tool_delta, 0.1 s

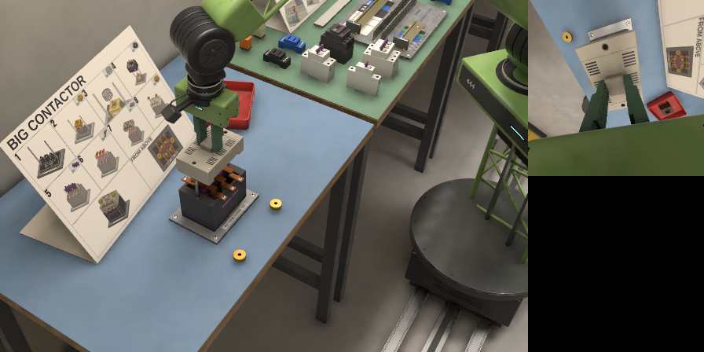R -99 843 908, 0 100 0, -84 0 54, 25. Base. Camera 1024, 1 71 70, 100 -1 0

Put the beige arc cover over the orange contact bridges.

R500500501500500500487 B500500500
